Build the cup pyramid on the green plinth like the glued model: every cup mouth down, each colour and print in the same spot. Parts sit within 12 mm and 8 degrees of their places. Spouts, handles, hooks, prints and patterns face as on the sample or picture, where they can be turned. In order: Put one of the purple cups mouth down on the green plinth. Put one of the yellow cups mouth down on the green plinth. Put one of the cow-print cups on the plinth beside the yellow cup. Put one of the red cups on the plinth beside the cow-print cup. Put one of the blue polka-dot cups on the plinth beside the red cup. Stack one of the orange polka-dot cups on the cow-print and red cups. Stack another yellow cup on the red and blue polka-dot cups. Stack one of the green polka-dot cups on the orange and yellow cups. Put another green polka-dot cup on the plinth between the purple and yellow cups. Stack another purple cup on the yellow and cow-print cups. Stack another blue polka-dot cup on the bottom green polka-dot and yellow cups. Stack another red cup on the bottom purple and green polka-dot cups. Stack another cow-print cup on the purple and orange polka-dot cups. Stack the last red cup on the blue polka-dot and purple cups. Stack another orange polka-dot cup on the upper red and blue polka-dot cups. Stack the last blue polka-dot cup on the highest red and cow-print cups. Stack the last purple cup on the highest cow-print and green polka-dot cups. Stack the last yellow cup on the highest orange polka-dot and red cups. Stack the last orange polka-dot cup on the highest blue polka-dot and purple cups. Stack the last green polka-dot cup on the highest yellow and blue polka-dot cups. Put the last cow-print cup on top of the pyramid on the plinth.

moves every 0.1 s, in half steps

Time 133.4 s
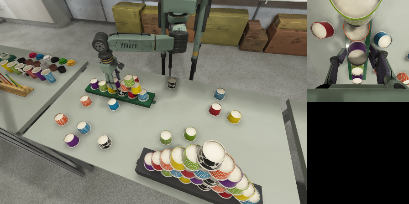C552 R435646405500600500466499406062e524597418

R501476502
R502454499
R516436491e508468510
R532432483e519464510
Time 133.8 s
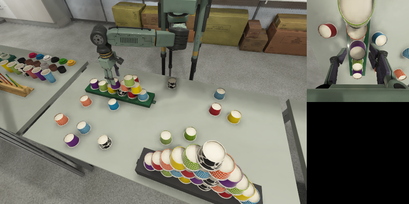C552 R437637405500600499466499406062e524594419

R553432477e538466509
R568438475e551472508
R585450475e568478507
R597460478e578486507
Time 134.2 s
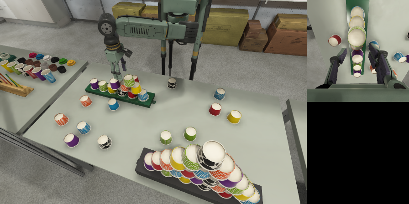C552 R449626400500600499466499406062e534588421

R605478484e590492509
R613492485e600502512
R616504488e601510516
R617512492e603516521
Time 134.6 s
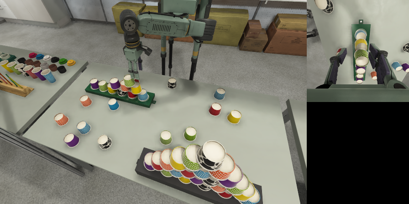C552 R475623397499600499466499406062e555588424

R616518494e601520526
R617522496e599522532
R613526498e591526535
R614528495e590524542
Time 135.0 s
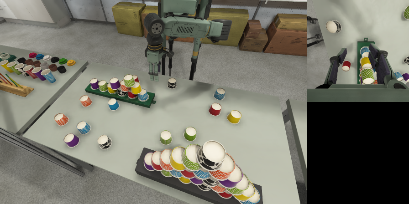C552 R499628396499600499466499406062e576593430

R613530496e587506556
R611530497e581500562
R613532496e576514560
R614532495e571522560
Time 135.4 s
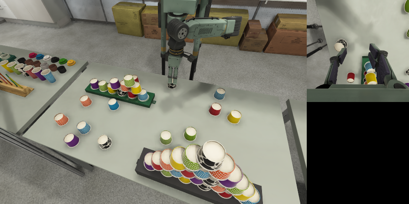C552 R519633396499600499466499406062e593595443

R613532496e564504567
R615534497e559502571
R614532495e552514565
R612534494e546530557
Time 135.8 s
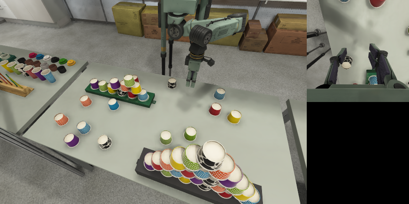C552 R543640395499600500466499406062e606598457

R609532493e540530553
R612534494e536528552
R613534496
R612534494
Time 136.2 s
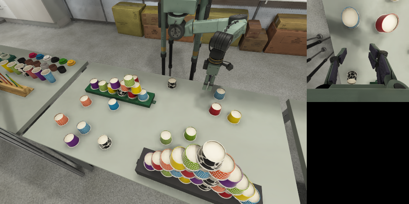C552 R568648394499600500466499406062e614605468

R604532495e523526540
R591530496e515514533
R576526496
R557520497
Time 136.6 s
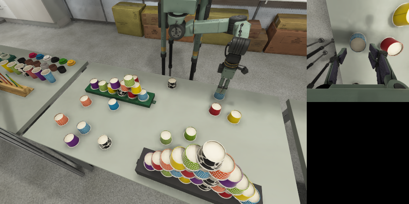C552 R585654393499600500466500406062e618609476

R530514499
R509510501
hold
R497500499
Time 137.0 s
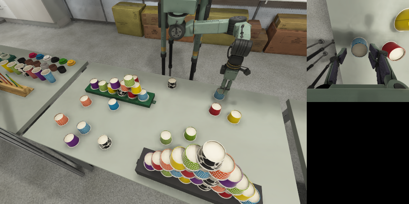C552 R588656393499600500466500406062e619611477

hold
hold
R502508495
R503520490
R503528490502500499500
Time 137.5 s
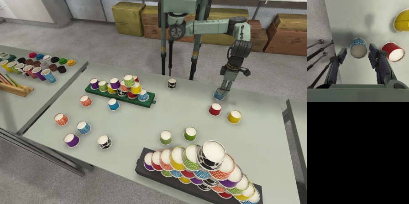C552 R589657392500600500466500406062e619612476

R502530495
R502528499
R500522500
R498514501
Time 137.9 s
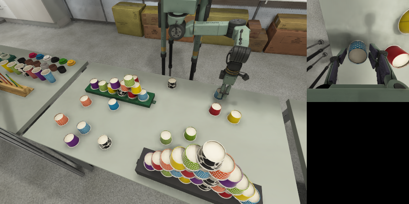C552 R589663391500600501466500406062e619615475

R500508500
hold
hold
R500500500500500500488
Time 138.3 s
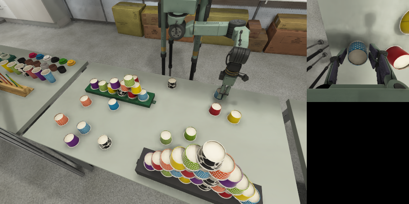C552 R589664391500600500466500406062e619616475

hold
hold
hold
hold
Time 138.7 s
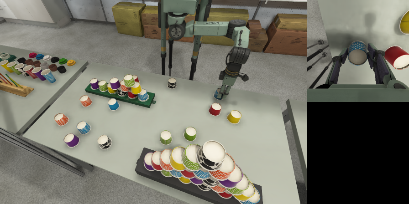C552 R589664391500600500466500406053e619616475

hold
hold
R500492500
R496482501e500482504
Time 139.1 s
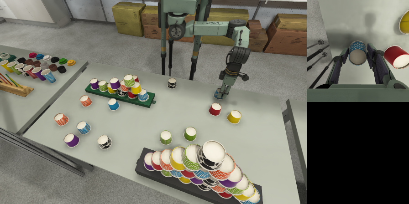C552 R589663391500600500466500406050e619615475

R483476505
R466474507
R448472510
R434470513
